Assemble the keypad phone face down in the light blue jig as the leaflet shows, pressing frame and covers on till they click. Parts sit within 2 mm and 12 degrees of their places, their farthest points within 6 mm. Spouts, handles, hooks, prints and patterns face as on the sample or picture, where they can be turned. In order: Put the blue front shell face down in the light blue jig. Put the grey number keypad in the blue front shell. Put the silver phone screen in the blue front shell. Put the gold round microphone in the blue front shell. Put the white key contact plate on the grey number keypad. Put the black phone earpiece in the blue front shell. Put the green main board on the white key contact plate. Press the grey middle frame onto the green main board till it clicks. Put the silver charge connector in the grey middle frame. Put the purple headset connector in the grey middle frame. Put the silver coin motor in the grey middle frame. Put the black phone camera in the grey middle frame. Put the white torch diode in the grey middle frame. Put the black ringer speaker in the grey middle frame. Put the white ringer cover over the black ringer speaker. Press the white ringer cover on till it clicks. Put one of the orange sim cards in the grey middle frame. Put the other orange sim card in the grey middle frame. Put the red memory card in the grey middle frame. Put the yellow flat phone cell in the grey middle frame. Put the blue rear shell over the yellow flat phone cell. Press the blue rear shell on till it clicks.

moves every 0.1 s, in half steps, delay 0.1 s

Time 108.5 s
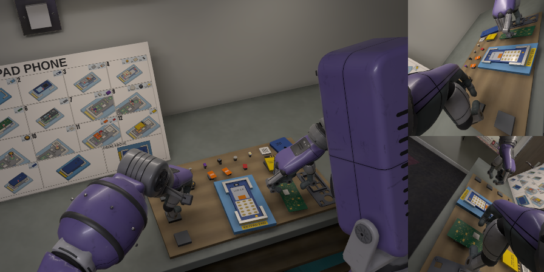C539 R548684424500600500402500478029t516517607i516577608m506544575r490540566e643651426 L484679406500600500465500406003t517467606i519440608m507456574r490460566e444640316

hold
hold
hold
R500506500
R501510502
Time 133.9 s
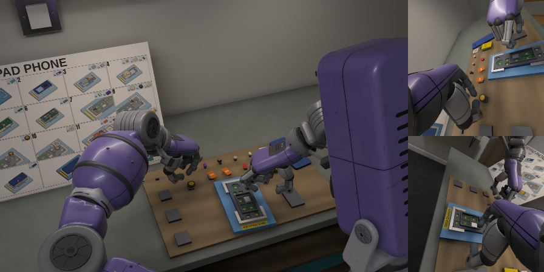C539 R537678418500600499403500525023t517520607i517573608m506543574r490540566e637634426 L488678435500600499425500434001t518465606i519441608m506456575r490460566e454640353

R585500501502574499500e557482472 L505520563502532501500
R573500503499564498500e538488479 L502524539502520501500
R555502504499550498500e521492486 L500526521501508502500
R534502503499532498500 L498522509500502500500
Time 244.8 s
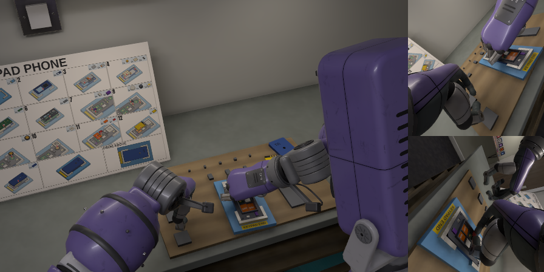C539 R518681418488583554402498480000t517534606i519555608m506544568r490541560e614632431 L488679400500600500483500401006t517468607i518438608m506456574r490460566e444640312

Ri500504500m500500501r500500501
Rt501500500m500500502r500499503
Rm500499503r500499504
Rm500500504r500499504
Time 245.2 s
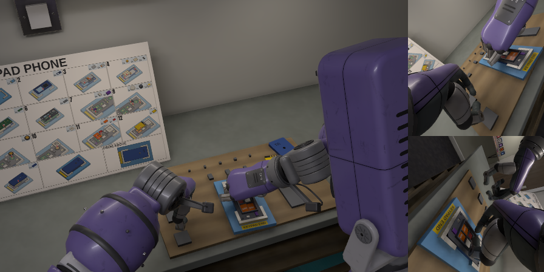C539 R518681418488583554402498480002t518534606i519559608m506543571r490540563e614632431 L488679400500600500483500401006t517468607i518438608m506456574r490460566e444640312

Rt500501500
hold
hold
R500498500
R500494500
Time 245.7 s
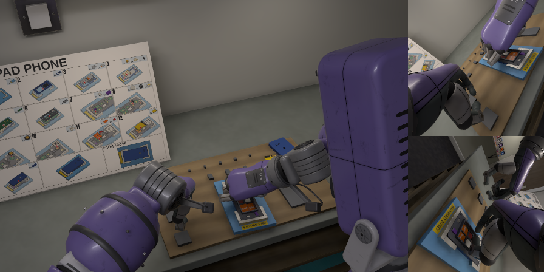C539 R518681418488583554402498480002t518534606i519559608m506544573r490540565e614632431 L488679400500600500483500401006t517468607i518438608m506456574r490460566e444640312

R502488499493500498500
R503484497484498496500m500500501e511480495
R506480492467498493500r500500501e515482494
R509476487449500487500
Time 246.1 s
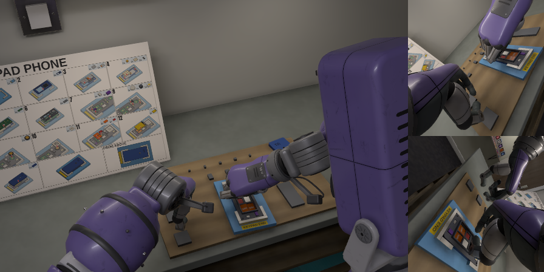C539 R518678417490590543402499479002t518534606i519559608m506544574r490540565e616629430 L488679400500600500483500401006t517468607i518438608m506456574r490460566e444640312

R508474485440500485500
R508476485442500487500
R508486490458500491500
R505492495473500493500
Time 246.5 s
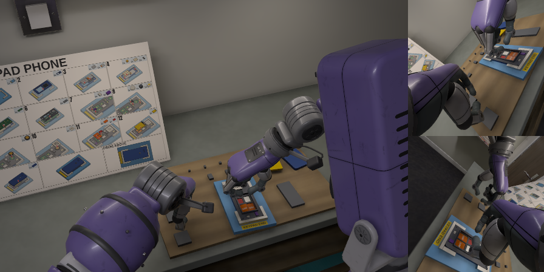C539 R520674413498600506402500479002t518534606i519559608m506544574r490540566e617632431 L488679400500600500483500401006t517468607i518438608m506456574r490460566e444641312

R503496495
R501500498496500499500
hold
hold
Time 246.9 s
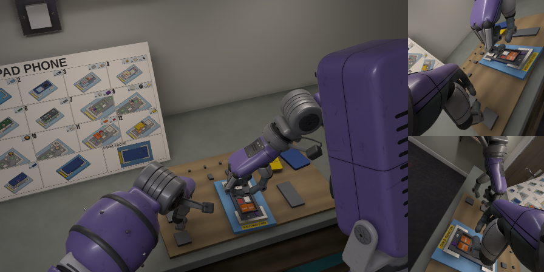C539 R521674412500600500402500479002t518534606i519559608m506544574r490540566e617633431 L488679400500600500483500401006t517468607i518438608m506456574r490460566e444641312

Ri499501500
Rt512506502i498511506m500499504r500500501
Rt534520500i498534511m498509530r500499515
Rt544537489i500562503m496551551r497525547
Rt535549475i507566487m498596532r493576547
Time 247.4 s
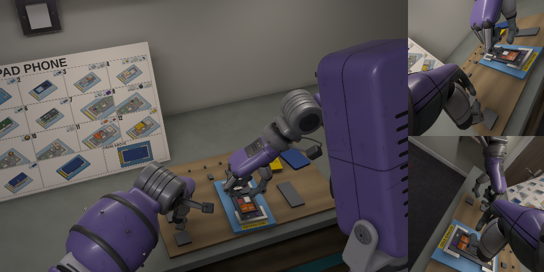C539 R521674412500600500402500479007t549551608i516594620m504553606r490540586e617633431 L488679400500600500483500401006t517468607i518438608m506456574r490460566e444641312

Rt509551467m500596500r493598519
Rt494537474i508519488m502559480r495582484
Rt488520485i505508493r499531485
Rt493504498i499494506m500501499r500507494
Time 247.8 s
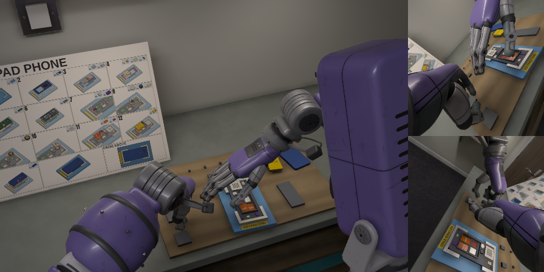C539 R521674412500600500402500479026t559603574i525639602m504648607r482640602e617633431 L488679400500600500483500401006t517468607i518438608m506456574r490460566e444641312

Rt496485510i492464523m499463518r501480512
Rt491470515i490430527m500414506r504430512
Rt479457510i495421515m502405471r507406478
Rt469455497i499446502m503436453r506426454
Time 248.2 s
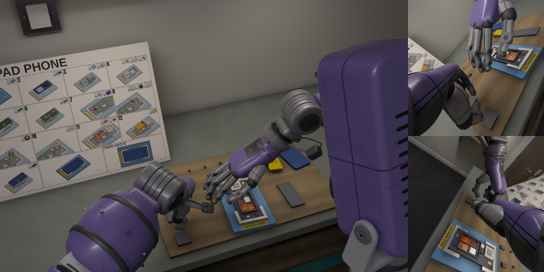C539 R521674412500600500402500479000t550584586i516590628m503585623r485593620e617633431 L488679400500600500483500401006t517468607i518438608m506456574r490460566e444641312

Rt477469494i501477497r504469453
Rt485483495
Rt495495498i501496499m500499494r500500492
R500500500501500502500t498498499i500497499m500500496
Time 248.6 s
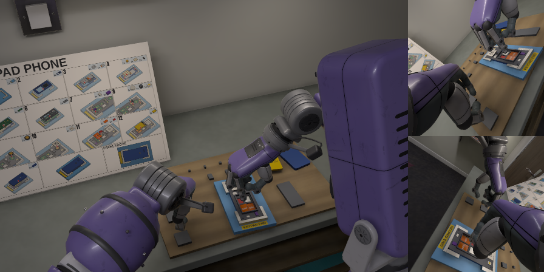C539 R521674412500600500402500479000t523546581i517552626m506544578r490540568e617633431 L488679400500600500483500401006t517468607i518438608m506456574r490460566e444641312

R502504501497500513500t498498499i500496499
R504508501495500526500t499499499e548528499
R507510502493500533500t499499499
R506510500493500535500t499500500
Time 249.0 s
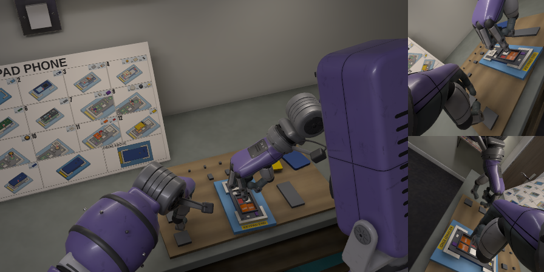C539 R521675412487599498403487480000t522544581i517548625m506544575r490540567e625638431 L488679400500600500483500401006t517468607i518438608m506456574r490460566e445640312

R504512501493500533500t499500500
R504512501492500531500
R504516501495500520500
R502520499
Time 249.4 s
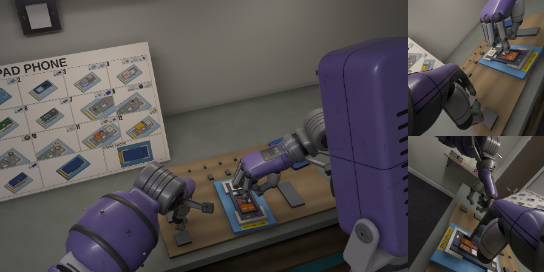C539 R521677412465593493409464481000t521544580i517548625m506544575r490540567e634647429 L488679400500600500483500401006t517468607i518438608m506456574r490460566e445640312

R498518501
R498510501
R500508500
R500506500
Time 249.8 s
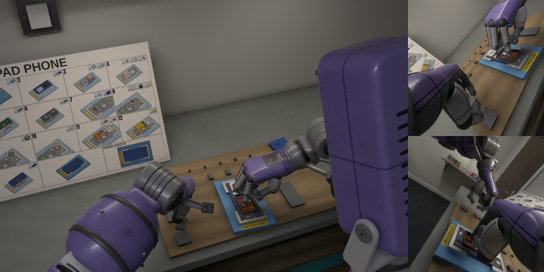C539 R521680412463593493409463481000t521544580i517548625m506544575r490540567e634649429 L488679400500600500483500401006t517468607i518438608m506456574r490460566e445640312

R500504500
R498502501
R498502499
R498502499
